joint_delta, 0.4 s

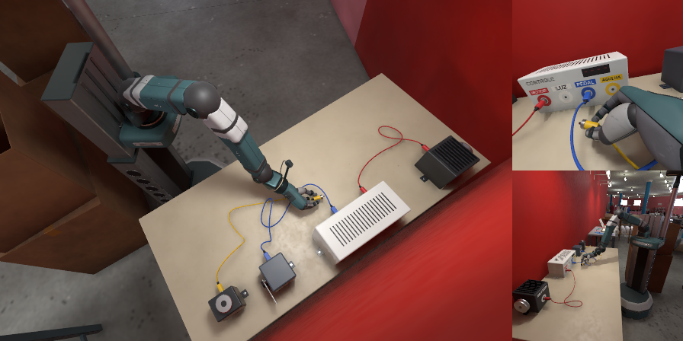R joints 26 62 99 -41 66, 683 -259 840, 76 25 -60, 30 -95 -1, 3, tips 15 33 125, 16 59 126, 7 44 66. Torso joints 668. Base. Camera 568 -620 1844, -11 43 -90, 99 4 -10

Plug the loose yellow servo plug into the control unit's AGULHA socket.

R518476543512742497t501507498i501493498m500501497 B500500500
